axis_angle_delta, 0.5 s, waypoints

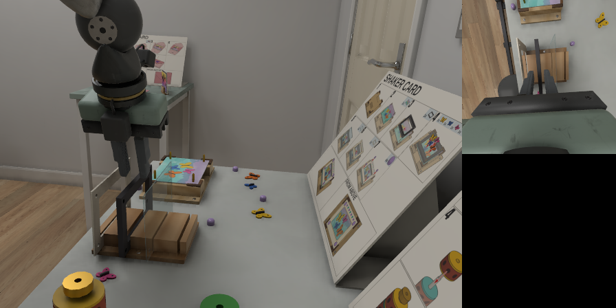R 314 -305 126, 29 0 -96, 0 -100 0, 21. Base. Camera -217 -504 342, 94 9 -32, 11 -99 5

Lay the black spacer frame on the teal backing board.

position: 0.0 0.0 -2.2; rotation: -0.34 -0.16 0.93 0.1
base: 0.0 0.0 0.0
